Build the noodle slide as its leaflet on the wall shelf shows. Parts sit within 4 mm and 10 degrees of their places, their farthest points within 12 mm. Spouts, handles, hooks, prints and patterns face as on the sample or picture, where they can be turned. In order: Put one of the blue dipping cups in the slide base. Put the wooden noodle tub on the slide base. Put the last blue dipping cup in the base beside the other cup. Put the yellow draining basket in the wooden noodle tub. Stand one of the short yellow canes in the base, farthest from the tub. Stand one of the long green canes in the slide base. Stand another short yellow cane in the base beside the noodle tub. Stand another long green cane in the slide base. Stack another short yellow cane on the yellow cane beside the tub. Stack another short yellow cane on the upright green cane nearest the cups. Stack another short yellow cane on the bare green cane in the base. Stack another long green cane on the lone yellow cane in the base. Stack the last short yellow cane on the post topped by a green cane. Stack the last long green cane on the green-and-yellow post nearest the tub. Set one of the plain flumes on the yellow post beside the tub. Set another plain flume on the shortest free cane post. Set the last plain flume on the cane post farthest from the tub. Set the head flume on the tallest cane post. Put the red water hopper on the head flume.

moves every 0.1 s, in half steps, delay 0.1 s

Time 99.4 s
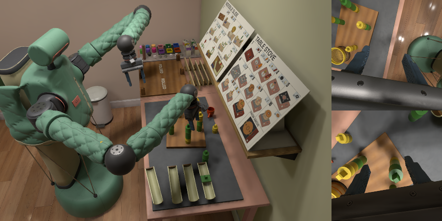C541 R536747497518598495458503409070e449690400 L454694524518596477402517490066e452650662

R578550546506510499500
R574554558506510502500
R568550564505508506500
R564546566505508511500
R560542565504508515500
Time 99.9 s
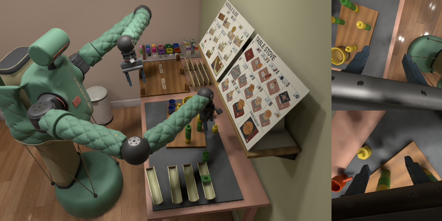C541 R555761511513599498450505414070e461699420 L454694525519596477402517490066e452650662

R548536554503506517500
R535530544501504516500
R522520527500502510500
R515512517501502506500
hold
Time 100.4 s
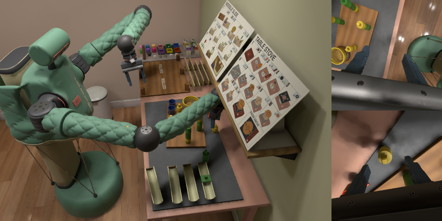C541 R565769521500600500446500416070e468704438 L454694525518595477402517490066e452650662

hold
R497496498500500500500
hold
R498500499
R498508499
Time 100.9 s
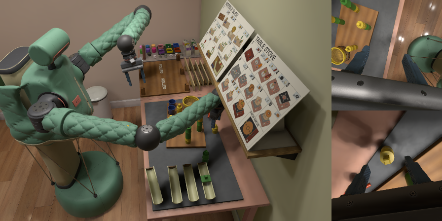C541 R565769522500600500446500416070e469705439 L454694525518595477402517490066e452650662

R498520499
R499540497
R499554497
R498554499
R496544499
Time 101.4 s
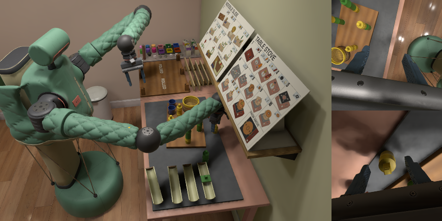C541 R565780521500600500446500416070e469710440 L455694525518595477402517490066e452650662

R496530499
R498514499
R498506499
hold
hold
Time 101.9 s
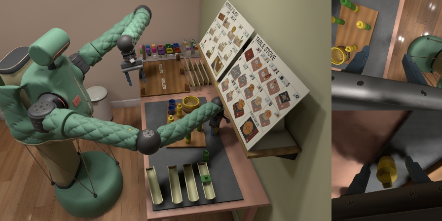C541 R565785521500600500446500416070e469713440 L454694525518595477402517490066e452650662

R498496499500500500460
R498496499500500500460e503502517
R497496501500500500460
R497496501500500500460
R498496499500500500467
hold
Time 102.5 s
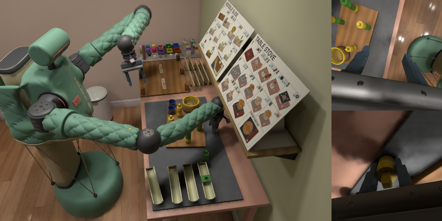C541 R565785521500600500446500416033e469712440 L454694525518595477402517490066e452650662

hold
hold
R496492499
R497482498
R493464495500498500500
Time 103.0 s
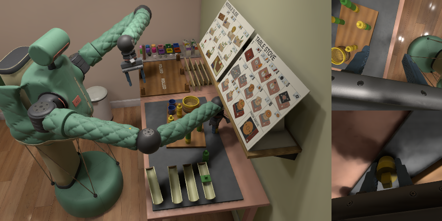C541 R565784521500600500446500416032e469711440 L454694525518595477402517490066e452650662

R486444488499496497500
R474430475499490494500
R461424458500484493500
R449424450501480491500
R442430446501478491500
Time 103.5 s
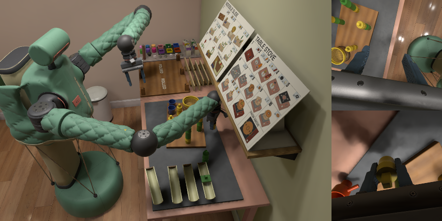C541 R557767514506600500456502410032e464702425 L454694525518595477402517490066e452650662

R440430446500476493500
R436430451499474497500
R435426458500474500500
R433424464499474504500
R428426470497474508500
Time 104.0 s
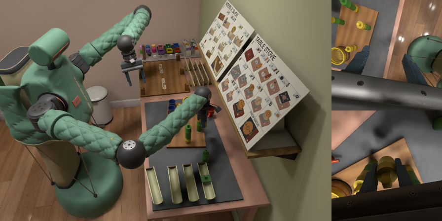C541 R541749502509600502477503403032e453694405 L454694525518596477402517490066e452650662

R424434477496474509500
R428452482498476511500e481480475
R434470486498480511500
R449490489497484508500
R465502495498488506500
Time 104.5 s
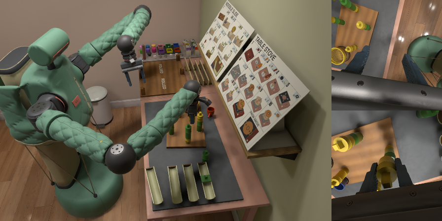C541 R524739497501600500497500400032e447688397 L454694524518596477402517490066e452650662

R482502498
hold
hold
R496496502
hold
R497502501
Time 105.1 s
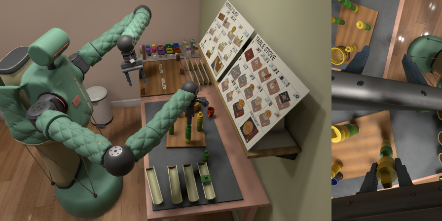C541 R521740497500600500499500400032e446689396 L454694524518596477402517490066e452650662

R499512502501498498500
R498522503
R498530503
R497530501498500499500
R497522501
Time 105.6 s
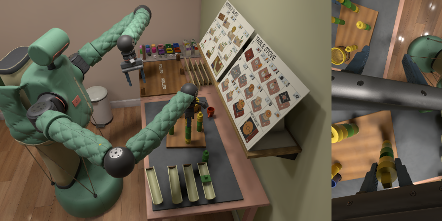C541 R522744497500600500500500400032e446691395 L454694524518596477402517490066e452650662

R497520501
R499522502
R500522500
R500522500
R497524501
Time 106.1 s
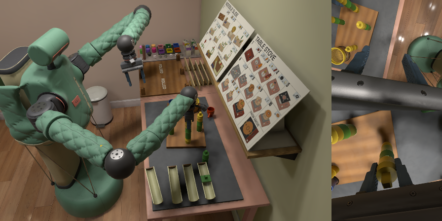C541 R522748497501600500500500400032e446693396 L454694524518596477402517490066e452650662

R497530501
R497524501
R500508500
R500500500
hold
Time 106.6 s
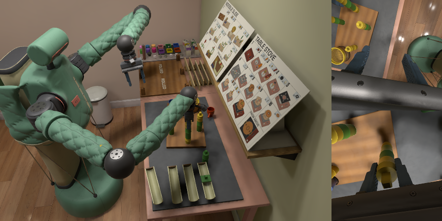C541 R522748497500600500500500400032e446694396 L455694524518596477402517490066e452650662

hold
hold
R497500501
R497500501500500500522
hold
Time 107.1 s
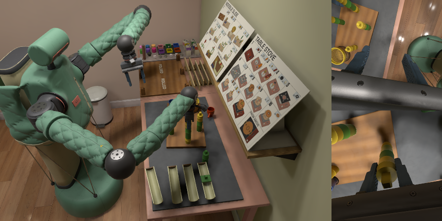C541 R522748497501600500500500400032e446694396 L454694524519596477402517490066e452650662

hold
hold
R497490501
R497480501
R499464502
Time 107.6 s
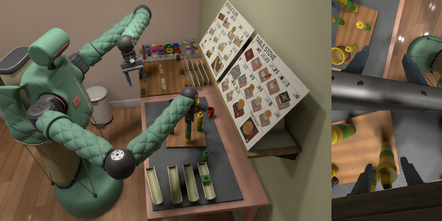C541 R521748497500600500500500400054e446693395 L454694524518596477402517490066e452650662

R499448502e505476511
R502440501501504498500
R504448501501510498500
R511464498501518496500
R519474496501526496500
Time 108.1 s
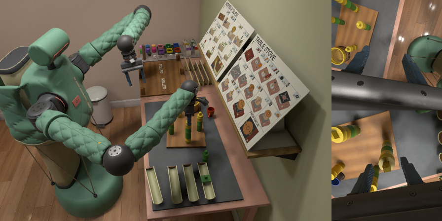C541 R522736497501600500495500400054e446687396 L454694524519596477402517490066e452650662

R523484491499532494500
R525492485500536493500
R525498478500536493508
R528504470497536493500
R525512467496536495500
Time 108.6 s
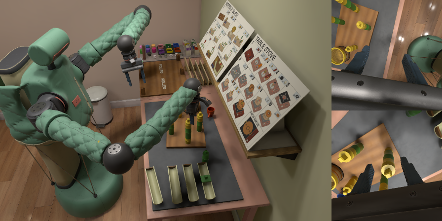C541 R529734493507600499466501406054e445686396 L454694524518596477402517490066e452650662

R522518464496536495500
R521522459496536495500
R521526456496536495500
R519530455496536495500e499510497
R518532456496538495500
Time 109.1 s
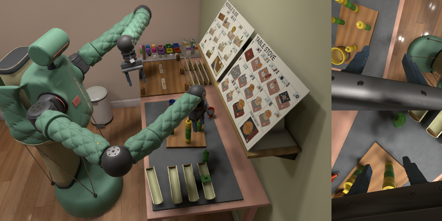C541 R536740482509599493437500422062e444688393 L454694524518596477402517490066e452650662

R515534457496536495500
R514538459495536497500
R514540459495536497500
R513538463495534497500
R510534468495530497500
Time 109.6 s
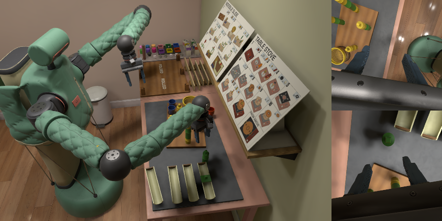C541 R540751470509599486415500447062e443691391 L454694524518596477402517490066e452650662

R508532474494526498500
R505524482496518499500
R501514491498512499500
R499504497
hold
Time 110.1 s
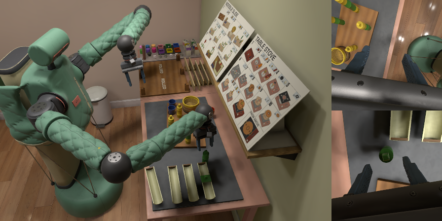C541 R542758465507598481407500464062e443694391 L454694524518596477402517490066e452650662

hold
hold
R498508499
R501522496
R501546491
R502560489
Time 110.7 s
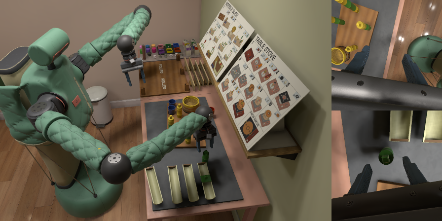C541 R542762464507598482407500464062e443696391 L454694524518596477402517490066e452650662

R503564488500502500500
R504550491
R502534494
R499518497
R497506501
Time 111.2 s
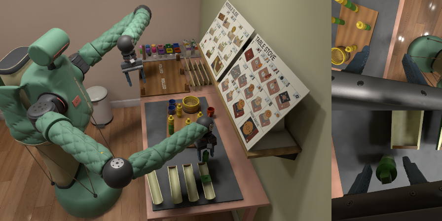C541 R543776461507598482407500465062e443702391 L454694524518596477402517490066e452650662

hold
hold
R499496502500500500460
R499496502500500500460
R497496501500500500460
R497496501500500500460
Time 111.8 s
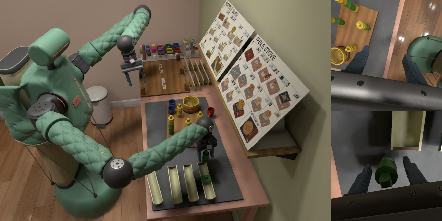C541 R543776461507598482407500464050e443702391 L454694524518596477402517490066e452650662

R497496501500500500461
hold
R499494502
R499484502e509496511
R499470504498498499500e509488511 Le506506499
R500446514500490500500e511480515
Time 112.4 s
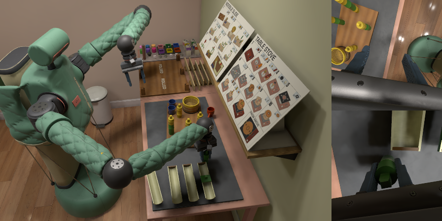C541 R543775461507598482407500464032e443700391 L454694524518596477402517490066e452649662

R500428529502482501500
R504414544502474501500
R502418557501466503500
R500426563501462503500
R498432567500460500500
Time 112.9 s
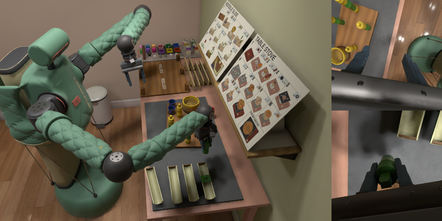C541 R544757471509598484417499445032e446692395 L454694524519596477402517490066e452650662

R498434569500460500500
R496440570498462499500
R493440573499462497500
R492444575501460498500
R492448575500460500500e524480543
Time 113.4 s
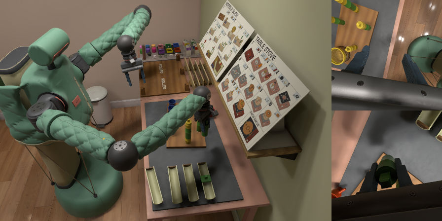C541 R544741489515598488441499419032e450686403 L454694524518596477402517490066e452650662

R494452576500460500500
R493458573501462498500
R491464576501462498500
R491474574501462498500
R490484571500462500500
